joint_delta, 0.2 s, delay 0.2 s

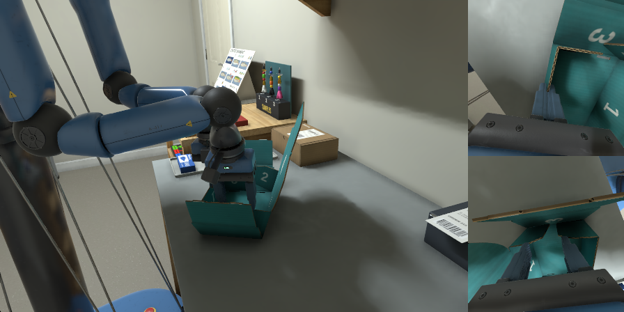R joints -2 -1 100 9 -94 -73, 445 -168 92, 8 15 -98, -97 24 -4, 56. L joints -36 5 88 0 -93 -68, 392 -15 63, 0 -1 -100, 97 -25 0, 3. Torso joints 816. Base. Camera 436 -778 449, 1 93 -38, 100 -4 -6

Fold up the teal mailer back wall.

R495491488509499504501 L501504481500512508498 T498 B500500500
